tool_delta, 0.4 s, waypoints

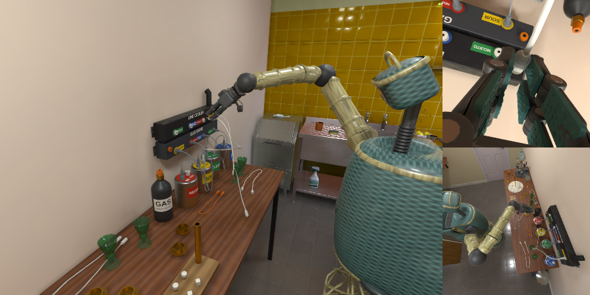R -43 257 1147, -67 68 31, -41 1 -91, 15. Base. Camera 804, 0 35 94, 100 -1 0

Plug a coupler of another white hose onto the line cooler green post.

R457486611499500499485 B500500500
